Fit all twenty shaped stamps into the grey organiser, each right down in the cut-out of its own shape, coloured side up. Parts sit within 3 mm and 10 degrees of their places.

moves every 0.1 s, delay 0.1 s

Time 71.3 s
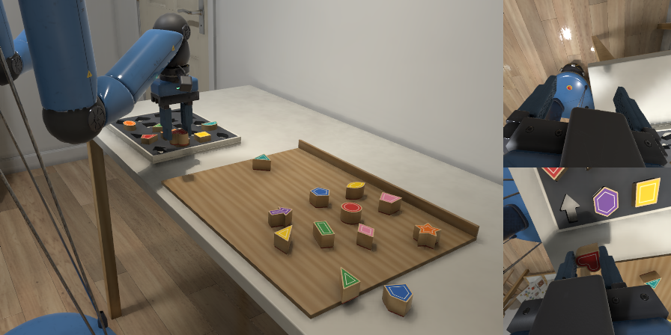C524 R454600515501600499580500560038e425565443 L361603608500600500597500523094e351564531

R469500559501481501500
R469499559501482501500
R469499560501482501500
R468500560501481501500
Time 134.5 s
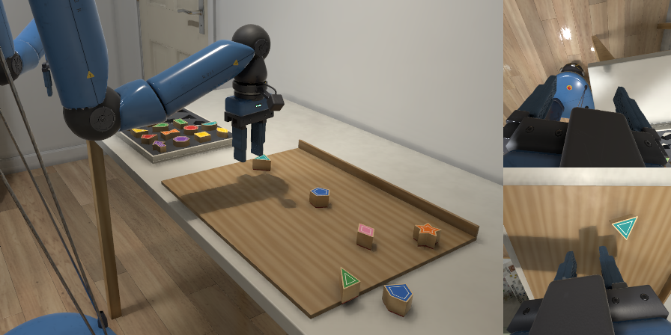C524 R499602484499600501571500570039e432565446 L361603608500600500597500523094e351564531

R545500448499497500500
R545501447499498499500
R544500447499498499500
R544500447499497499500
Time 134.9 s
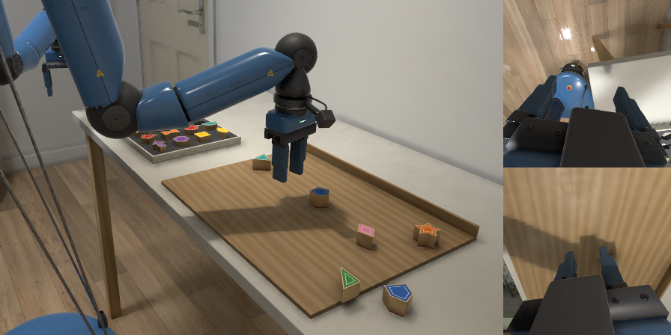C524 R518602461499600501568500573039e442563445 L361603608500600500597500523094e351564531

R544500447499497499500
R543500449499497499500
R541500452
R534502460499498500500
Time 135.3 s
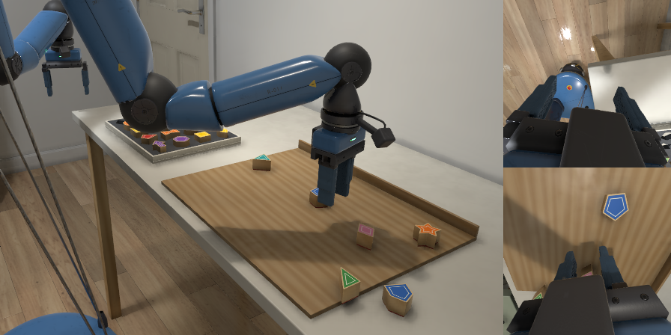C524 R537602439500600501565500576039e457559441 L361603608500600500597500523094e351564531

R525504470499498500500
R516505481
R509504489
R504502495
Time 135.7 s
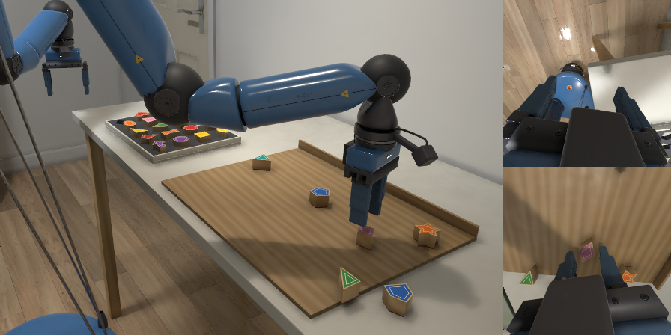C524 R547604428499600500564500577039e468554436 L361603608500600500597500523094e351564531

R501501499
hold
hold
R500505500
R500511500
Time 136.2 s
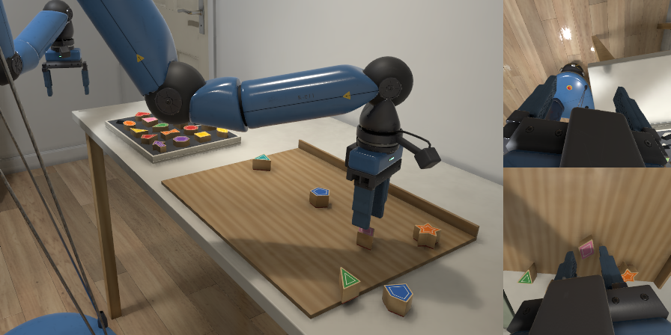C524 R547604427500600500564500577039e468553435 L361603608500600500597500523094e351564531

R500515500
R500514500500500499492
R500510500
R499507500
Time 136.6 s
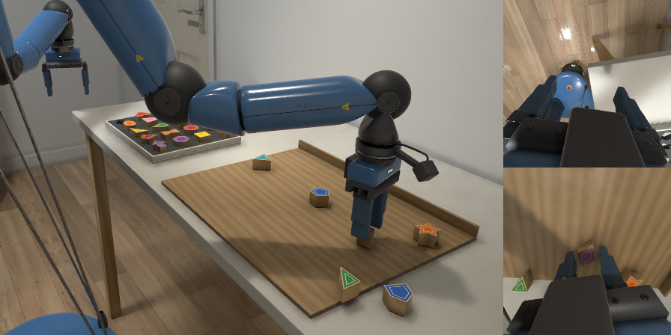C524 R547610427500600500564500577039e468554436 L361603608500600500597500523094e351564531

R500503500
hold
hold
R500499500500500500492
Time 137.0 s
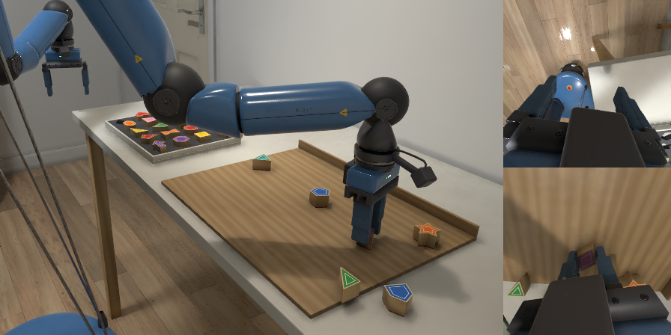C524 R547612427500600500564500577031e468554436 L361603608500600500597500523094e351564531

hold
hold
hold
R500491500
R499482501
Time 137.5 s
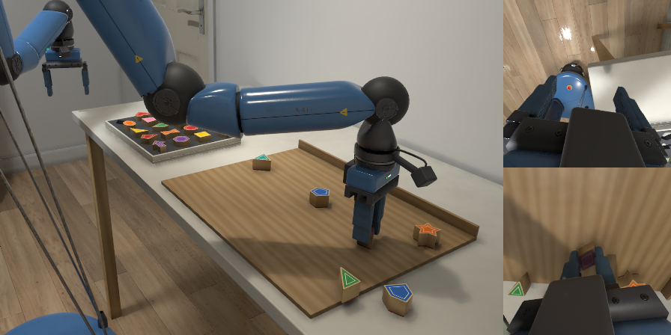C524 R547612427500600500564500577026e468554436 L361603608500600500597500523094e351564531

R496477503500499500500
R492476508
R483482518500499500500
R474490528500498501500
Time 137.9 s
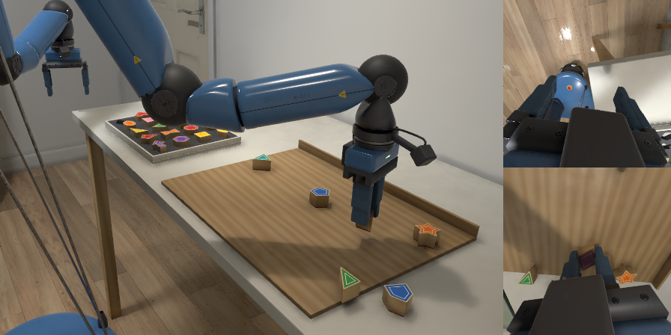C524 R546603429501600500563500578026e466554436 L361603608500600500597500523094e351564531

R463497538500497501500
R456499545500497500500
R452500549500497500500
R452500550501497501500
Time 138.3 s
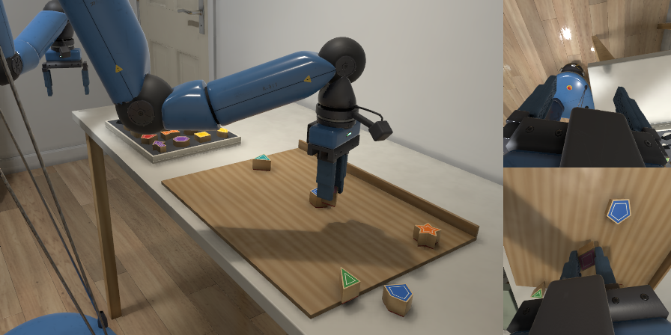C524 R531600445501600499560500580026e453560442 L361603608500600500597500523094e351564531

R452501549501497501500
R453501549500497501500
R453501549500497501500
R453501549501497500500
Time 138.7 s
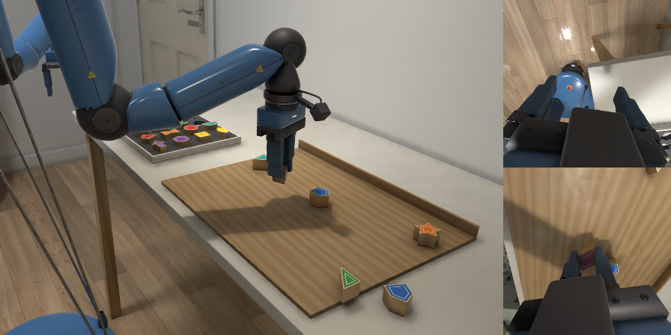C524 R510600466500600499556500583026e436564444 L361603608500600500597500523094e351564531

R452501550501497500500
R452500550501497501500
R453500550501497501500
R453501550501497501500
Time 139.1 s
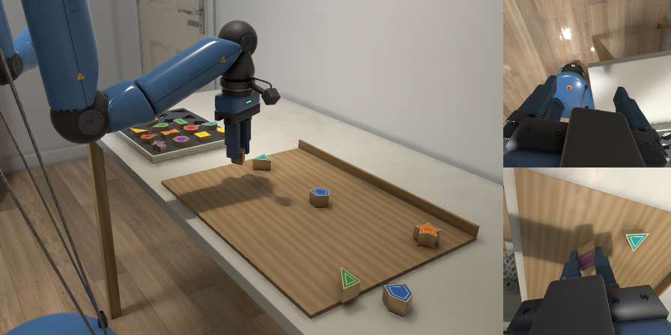C524 R489600488501600499552500585026e427565443 L361603608500600500597500523094e351564531

R453501550501497501500
R453500550501497501500
R452500550501497501500
R452500550500497501500
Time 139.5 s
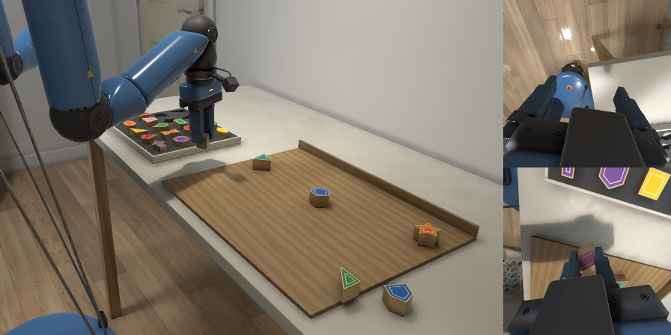C524 R468600510501600500548500587026e427565446 L361603608500600500597500523094e351564531

R453500551501497501500
R452500551501497501500
R452500550501496501500
R452500550501496500500
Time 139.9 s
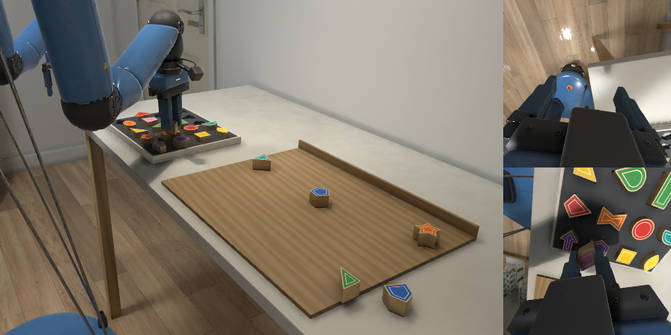C524 R447600531500600499544500590026e428564457 L361603608500600500597500523094e351564531

R452500551500497500500
R453499551500497501500
R455499548501497501500
R458500544501497501500
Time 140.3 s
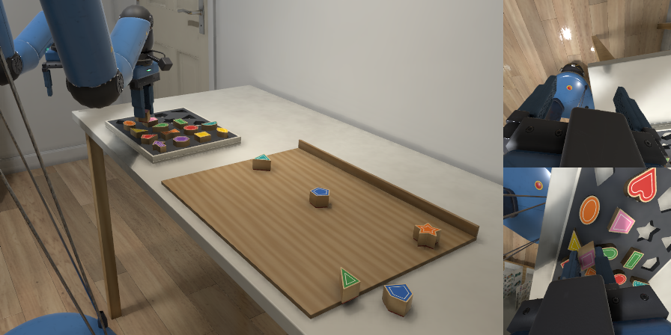C524 R427600553501600499540501592026e424558475 L361603608500600500597500523094e351564531

R465502536
R473504528501499500500
R482506519501499500500
R490506512501499501500
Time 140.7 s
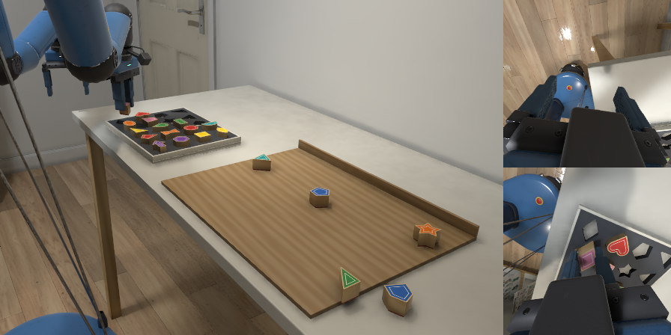C524 R411601569501600499537501593026e419550490 L361603608500600500597500523094e351564531

R496504506
R498502502
hold
hold
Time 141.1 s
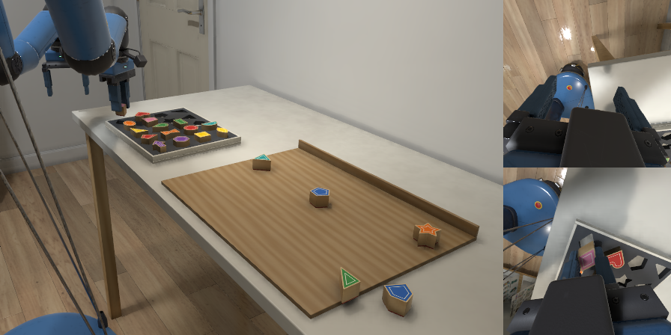C524 R409603572500600500536500593026e418548493 L361603608500600500597500523094e351564531

hold
R500506500
R500511500
R500512499
R500510500
